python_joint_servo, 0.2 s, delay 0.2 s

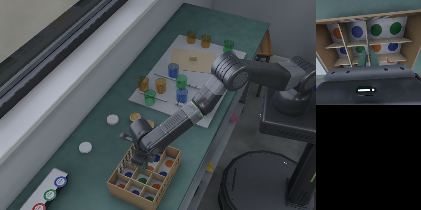R joints -46 71 43 0 66 56, 593 463 889, 0 0 -100, -17 -99 0, 12. Torso joints 535. Base. Camera 310 1194 2066, 20 -66 -72, -96 -28 -1
arm.servo_j([-0.807, 1.236, 0.745, -0.001, 1.158, 0.974])
arm.gripper.move(0.012)
torso.move(0.535)
base.move(0.000, 0.000, 0.000)

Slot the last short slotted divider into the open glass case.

arm.servo_j([-0.794, 1.124, 0.842, -0.001, 1.173, 0.893])
